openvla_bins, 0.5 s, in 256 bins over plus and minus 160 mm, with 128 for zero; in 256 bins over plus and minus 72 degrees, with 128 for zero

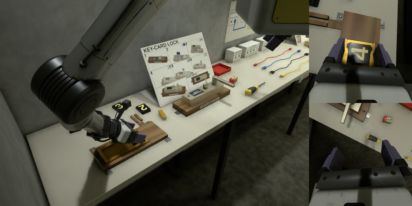R 504 -266 928, -42 65 63, 31 -56 77, 94. L -72 117 830, 66 22 72, 60 43 -68, 72. Base. Camera 604, -3 -83 -55

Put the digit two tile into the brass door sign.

128 128 128 128 128 128 255 129 74 173 129 129 128 203 128 128 128
